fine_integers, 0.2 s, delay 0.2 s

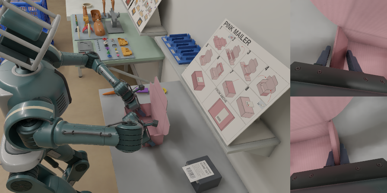R 517 -101 23, 54 -2 -84, -2 -100 1, 9. L 522 112 38, 56 -1 -83, -3 -100 0, 45. Base. Camera 215 -849 981, 24 73 -64, 96 -26 6
51679,-10103,2317,30020,-292,8750,886,52156,11210,3813,29934,-379,9266,4511,0,0,0

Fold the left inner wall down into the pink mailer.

51867,-10128,1684,29786,-320,9184,0,52242,12096,3002,30172,-410,9284,43,0,2,2
